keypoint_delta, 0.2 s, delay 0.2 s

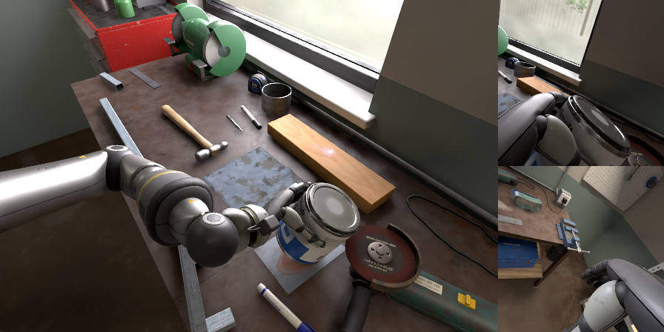R -202 249 -386, 0 100 0, 98 0 -18, 81, tips 13 -10 103, 18 89 104, 3 90 105, -11 90 102, -24 88 86. L 114 410 286, 87 48 -8, -14 9 -99, 81, tips 12 6 104, 15 -102 95, 1 -102 98, -12 -99 96, -24 -94 81. Camera 536, -2 70 71, 100 2 0

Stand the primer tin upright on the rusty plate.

R499501499 L497501500500500505499500496t503460499i501517506m502515504r501508503l500499499
